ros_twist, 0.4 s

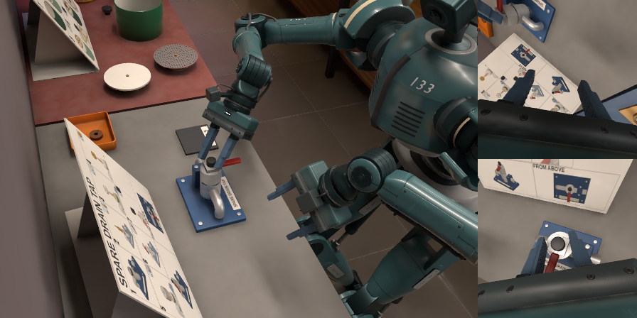R 501 -75 916, 54 34 -77, 53 -85 0, 36. L 437 165 974, 44 -40 -80, -20 83 -52, 70. Base. Camera 776 726 1715, -28 -67 -68, -94 34 6

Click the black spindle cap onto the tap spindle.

right_twist: {linear: {x: -0.030, y: -0.047, z: 0.073}, angular: {x: 0.00, y: 0.00, z: -0.05}}
right_gripper: {position: 0.042}
left_twist: {linear: {x: 0.000, y: 0.000, z: 0.000}, angular: {x: 0.00, y: 0.00, z: 0.00}}
left_gripper: {position: 0.070}
cmd_vel: {linear: {x: 0.000, y: 0.000}, angular: {z: 0.000}}
